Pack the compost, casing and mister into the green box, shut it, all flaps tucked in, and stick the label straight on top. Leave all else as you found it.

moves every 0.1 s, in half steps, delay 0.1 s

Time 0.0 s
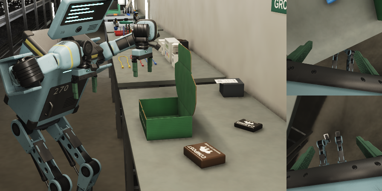C517 R431628684500600499441499420110e388586623 L497620739500600501441500419110e508577814

hold
R500494497500508500500 L512502508498496501500
R499486493500520500500 L529506520497488503500
R497478490500532500500 L550512532495482507500
R496472485500542500500 L564516540494476508500
R497474487500540500500 L562514540495476507500
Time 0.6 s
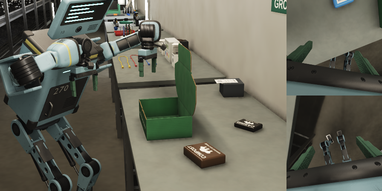C517 R430625683500600500427500432110e386584622 L505622744496600498449496414110e508580820

R497480490500530500500 L547510531495482504500
R499488493500518500500 L528506518497490503500
R500494497 Le496498508
hold
hold
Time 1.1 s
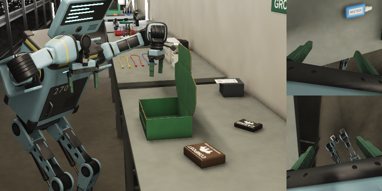C517 R430621681500600500415500448110e383581622 L514624750494600494460492409110e507585828

hold
B502498502
B509494508
B517489517
B526484525
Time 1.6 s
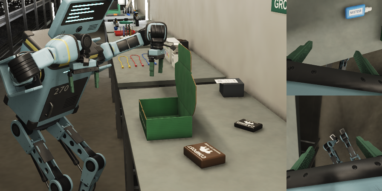C517 R432621679500600499416500446110e385581620 L514623750494600494461492408110e506584827

B534479532
R500502497 B541475538
B546472543
B550469547
B552468550
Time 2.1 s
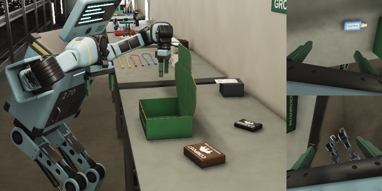C517 R453621664500600500424500435110e412581602 L525624745495600493474492404110e506584822

B554467552
B554467551
B553468549
B550470547
B545473543
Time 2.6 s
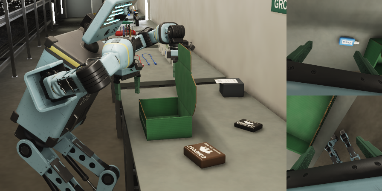C517 R484621649500600500438500421110e457581580 L540624742496600492493492401110e506584814

L498500504 B540476538
B533479532
B525484525
B517489517
B509494508
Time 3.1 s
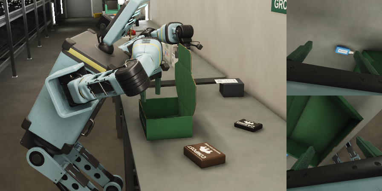C517 R506621643500600500449500414110e490581570 L549624743497600492506492400110e507584810

hold
hold
hold
hold
hold
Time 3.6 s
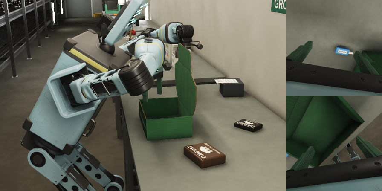C517 R507621643500600500449500414110e493581570 L550624743497600492507492401110e507584809

R508504475502504499500
R516510445502510499500
R525514417503516497500
R531518399503520497500
R533520392504520499500e423536436
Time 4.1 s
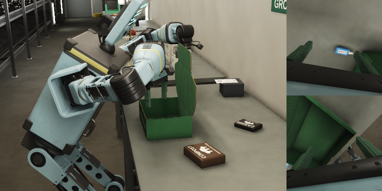C517 R512623629501600502442502419110e487586561 L550624743497600492507492401110e507584809

R534520391503520497500e425530448
R540520391503522497500e433524460
R547520394502522499500
R555522397502522499500
R562524402502524499500
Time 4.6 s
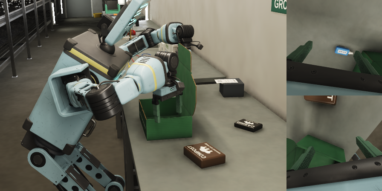C517 R522629600503600505427506432110e468594548 L550624743497600492507492401110e507584809

R569524411500524500500
R579524416498526501500
R585524427495528504500
R585522440493528504500e555496525
R572518461493522504500e551492527
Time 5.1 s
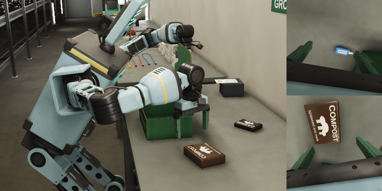C517 R542636577502600504412503452110e470598548 L550624743497600492507492401110e507584809

R553510476494516502500
R531504490496508501500
hold
hold
R500500503
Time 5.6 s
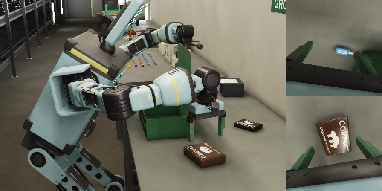C517 R552638572500600500408500461110e479597553 L550624743497600492507492401110e507584809

hold
hold
R501500502
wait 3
R497522503
R494546502500502500500
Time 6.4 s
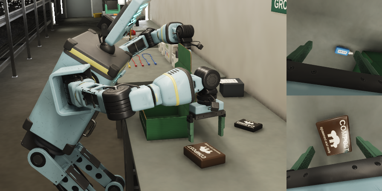C517 R552638572500600500408500461110e479597553 L550624743497600492507492401110e507584809

R494562499
R499562498
R500554500
R500540500
R499528498
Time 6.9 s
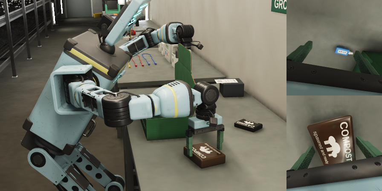C517 R551652572500600500407500462110e478603552 L550624743497600492507492401110e507584809

R500520500
hold
hold
R500500500500500500486
hold
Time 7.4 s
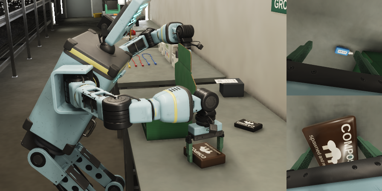C517 R551657572500600500407500462110e477605552 L550624743497600492507492401110e507584809

hold
hold
R500496500
R500480500500500500495
R500460500
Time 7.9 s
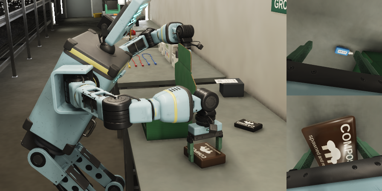C517 R551657572500600500407500462100e477605552 L550624743497600492507492401110e507584809

R500444500
R500440500
R500460500
hold
hold
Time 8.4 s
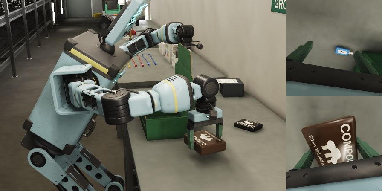C517 R551645572500600500407500462100e478601552 L550624743497600492507492401110e507584809

hold
hold
R479486515503490497500e484490490
R454474533505480496500
R433460551505472493500
R420452564506466492500
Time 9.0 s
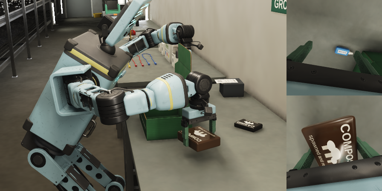C517 R544641577502600502412503453100e474600550 L550624743497600492507492401110e507585809

R416448575506462492500
R420450582506460495500
R431454592502460496500e494482499
R438458601500458497500e515474508
R450468609499456498500e541474521
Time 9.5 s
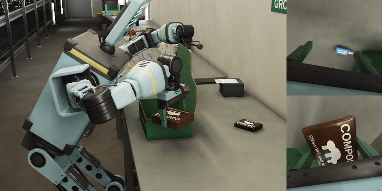C517 R525630596507600507432510427100e465597546 L550624743497600492507492401110e507585809

R464478616497456500500e564476533
R476488619496458501500e583474550
R483490623494456502500e593468565
R490494625495456504500e598472580
R493498623495458504500e595478593
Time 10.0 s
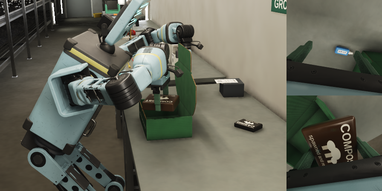C517 R516625631504600505471506404100e483589557 L550624743497600492507492401110e507584809

R496500623497458503500e589480603
R499508621496460501500e578484607
R507524606496466501500e565498600
R513544585497472503500e550518578
R518574550498484501500e534540550
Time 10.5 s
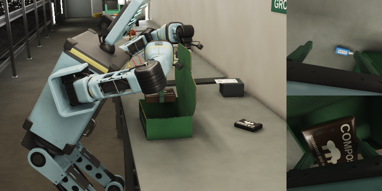C517 R517628662500600500506500400100e506585584 L550624743497600492507492401110e507584809

R521596522500494500500e520552517
R517592504
R509574498
R503552497
R500536500
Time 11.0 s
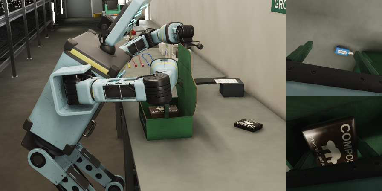C517 R521650667500600500512500401100e511597591 L550624743497600492507492401110e507585809

R500524500
R500518500500500500510
hold
hold
hold
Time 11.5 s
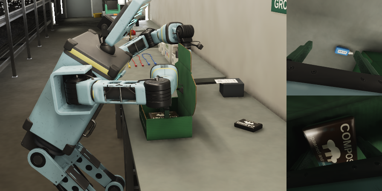C517 R521655667500600500511500401110e511601591 L550624743497600492507492401110e507585809

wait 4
R499500498
hold
hold
hold
R500478500
R499450498
R495418497
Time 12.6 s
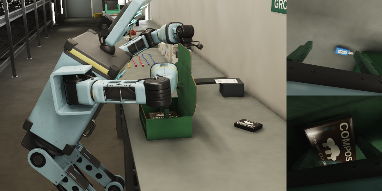C517 R521652666500600500511500401110e511600591 L550624743497600492507492401110e507585809

R490398488e485438492
R494406461502504499500
R502426431503510500478
R512456402504512502500
R519478382504514499500
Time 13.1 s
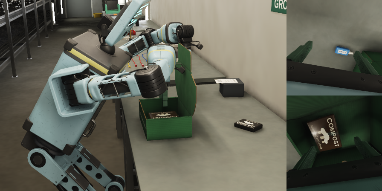C517 R519629655500600502507502400094e505588583 L550624743497600492507492401110e507585809

R523492374504516499500e425516404
R520496374503518500500e419512412
R515500371503518500500
R508506371502516499500
R500514372500516500500
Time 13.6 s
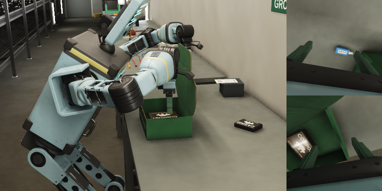C517 R524628621501600506491506401088e485592558 L550624743497600492507492401110e507584809

R493522376497516500500
R487530378494516499500
R484534383493514501500e422518466
R487530407493512504500e442508478
R489522434493508504500
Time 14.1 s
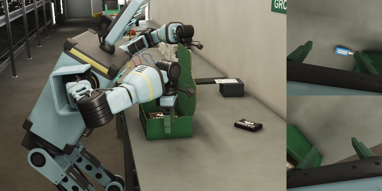C517 R521635588502600503477503403088e461599545 L550624743497600492507492401110e507584809

R495510465494504502500
hold
hold
hold
hold
